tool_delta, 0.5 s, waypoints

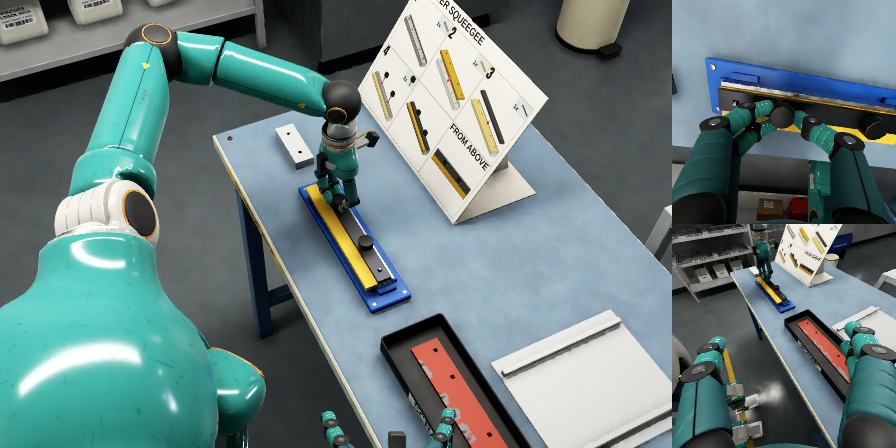R 70 877 400, 5 45 89, 100 -2 -4, 126, tips 0 -75 146, 12 74 147, -12 74 147. L 10 1051 921, 0 100 -2, 53 -2 -85, 16, tips 0 17 145, 12 -19 146, -12 -14 146. Base. Camera 1120, 0 77 63, 100 -1 0

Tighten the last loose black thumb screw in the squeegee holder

R501500500 L502496500500501633484t500475488i500520492m500517493 B500500500
